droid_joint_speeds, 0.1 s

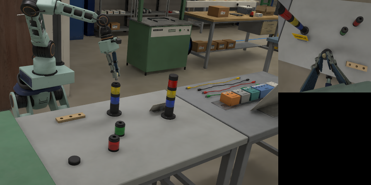R joints 44 39 92 108 -52 61 40, 496 194 236, 30 14 -94, 40 -92 -1, 15. Torso joints 296. Camera 1756 -725 787, -70 61 -39, 63 78 8

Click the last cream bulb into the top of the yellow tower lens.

[0.02, 0.00, -0.02, 0.06, -0.02, -0.05, 0.02, 1.00, 0.000]
